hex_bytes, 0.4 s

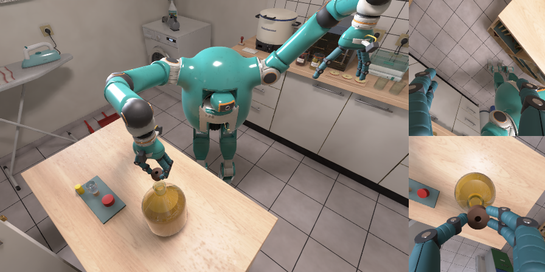R -153 552 404, 3 100 0, 98 -3 -22, 28, tips 0 -22 145, 12 22 146, -12 23 146. L 446 342 644, 0 100 0, -100 0 -2, 126, tips 0 75 145, 12 -74 147, -12 -74 147. Base. Camera 1668, 0 70 72, 100 0 0

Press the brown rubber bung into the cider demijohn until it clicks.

8057D990D81F7F7803E5D800800800800800800800800800800800800800800800000800800800800800800800800800800800800
